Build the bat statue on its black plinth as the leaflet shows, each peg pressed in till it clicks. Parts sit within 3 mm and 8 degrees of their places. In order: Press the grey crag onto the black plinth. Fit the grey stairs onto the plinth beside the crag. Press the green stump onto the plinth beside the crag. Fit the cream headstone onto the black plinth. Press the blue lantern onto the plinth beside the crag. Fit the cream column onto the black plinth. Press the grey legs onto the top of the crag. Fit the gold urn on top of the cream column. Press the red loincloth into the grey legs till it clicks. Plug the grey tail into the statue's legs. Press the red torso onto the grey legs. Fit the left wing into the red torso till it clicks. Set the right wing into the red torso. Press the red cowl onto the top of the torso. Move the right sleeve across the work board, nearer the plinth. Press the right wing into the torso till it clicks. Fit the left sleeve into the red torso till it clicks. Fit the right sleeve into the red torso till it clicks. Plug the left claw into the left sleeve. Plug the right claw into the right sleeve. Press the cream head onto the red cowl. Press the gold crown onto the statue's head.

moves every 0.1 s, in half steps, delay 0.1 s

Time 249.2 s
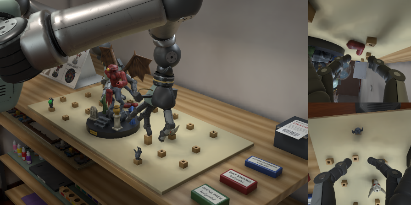C523 R504637521487598488434500575034t500474644i523602629m500525647r477602629e513532464 L478644615548565441574505567035t500527645i523398629m500474647r477398629e375562629

L512520483
L512516484500500498500
L512514484
L508512485500498498500
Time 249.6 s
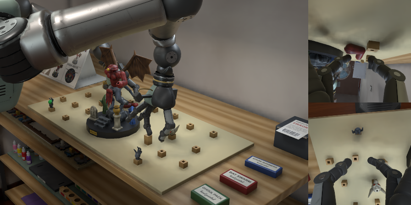C523 R504637521487598488434500575034t500474644i523602629m500525647r477602629e513532464 L481648612549564441574505567035t500527645i523398629m500474647r477398629e377565628

L507510487
L503506494
L502502496
hold
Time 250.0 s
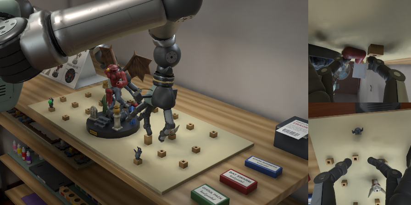C523 R504637521487598488434500575034t500474644i523602629m500525647r477602629e513532464 L483650610550563441573505568035t500527645i523398629m500474647r477398629e378567627

Lt500498500m500502500
Lt500495500m500505500
Lm500505500
Lt500495500m500505500
Lt500495500m500505500
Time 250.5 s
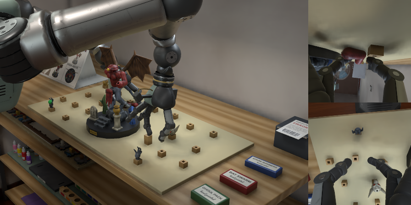C523 R504637521487598488434500575034t500474644i523602629m500525647r477602629e513532464 L483650609550563441573505568029t500524645i523398629m500478647r477398629e379567627

Lt500495500m500505500
Lt500495500m500505500
Lt500495500m500505500
Lt500495500m500505500
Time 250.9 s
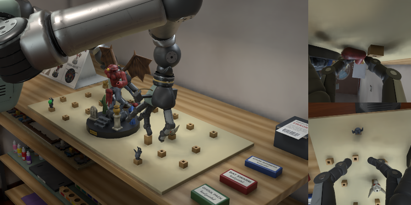C523 R504637521487598488434500575034t500474644i523602629m500525647r477602629e513532464 L483650609550563441573505568018t500519645i523398629m500483647r477398629e378567627

Lt500499500m500502500
Lt500495498i500502502m500510496r500502502
Lt500490495i500506505m500518491r500506505
Lt500486494m500523489
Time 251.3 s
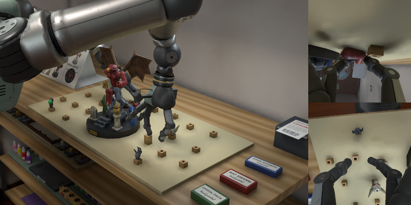C523 R504637521487598488434500575034t500474644i523602629m500525647r477602629e513532464 L483650609550563441573505568014t500517645i523398629m500485647r477398630e378567627

Li500506505m500521490r500506505
Lt500486494i500506505m500522490r500506505
Li500507505r500507505
Li500507505r500507505
